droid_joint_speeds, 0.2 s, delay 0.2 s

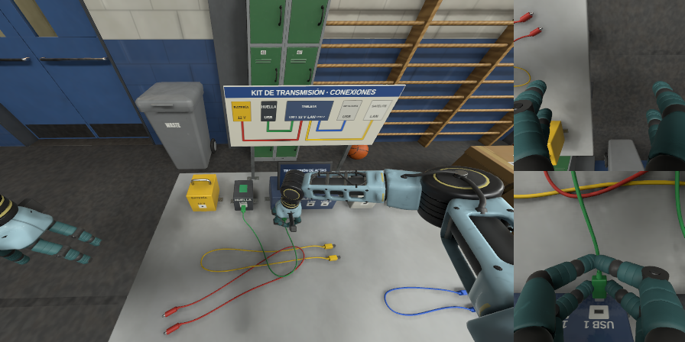R joints 84 32 -110 97 78 -67 -23, 463 -110 53, 6 -1 -100, -2 100 -1, 0, tips 18 -8 125, 19 2 122, -19 14 129, -19 -14 129. L joints 91 113 -80 132 96 -98 -71, 285 429 254, 0 0 -100, 0 100 0, 112, tips 19 66 131, 19 -66 131, -19 -66 131, -19 66 131. Torso joints 737. Base. Camera 133 0 641, 71 -1 -70, -1 -100 0

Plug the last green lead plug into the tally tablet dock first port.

[-0.01, -0.01, 0.00, -0.03, 0.00, 0.00, -0.01, 1.00, 0.000, -0.061, 0.030, 0.000, 0.085, 0.050, 0.000, 0.080, 0.060, 0.000, -0.080, 0.065, 0.00, 0.01, 0.00, 0.01, 0.00, 0.00, 0.00, 0.00, 0.000, 0.000, 0.000, 0.000, 0.000, 0.000, 0.000, 0.000, 0.000, 0.000, 0.000, 0.000, 0.000, 0.000, 0.000, 0.00]
